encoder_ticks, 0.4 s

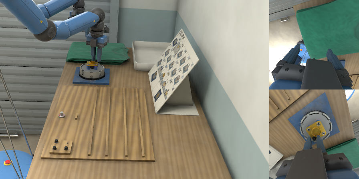R joints -29 33 65 0 -98 160, 561 48 99, 0 0 -100, -75 66 0, 20. L joints 16 24 86 0 -111 30, 553 352 137, 0 0 -100, 72 -70 0, 94. Torso joints 735. Base. Camera 43 -1519 777, 38 80 -46, 91 -40 7
1721,2426,2782,2048,934,3867,20,2230,2323,3030,2046,790,2388,94,735,0,0,2048

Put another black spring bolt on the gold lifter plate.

1746,2358,2938,2048,847,3674,20,2229,2322,3033,2045,788,2388,94,735,0,0,2048
